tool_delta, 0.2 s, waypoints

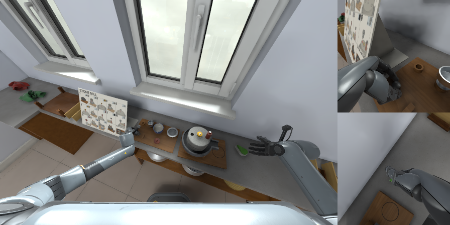R 456 603 278, -64 58 50, 68 73 1, 9, tips 71 87 86, 30 109 119, 6 116 126, -18 110 120. L -241 759 436, 37 87 32, 78 -10 -62, 8, tips 17 -30 124, 25 -65 125, 6 -44 75, -13 -40 66. Base. Head 0 50. Camera 783, 0 77 64, 100 0 0

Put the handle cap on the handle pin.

R500500500500500500501t500500500i500499500m500500500r500500500 L500500500500500500492t501491497i500507497m500500497r500500497 E501500
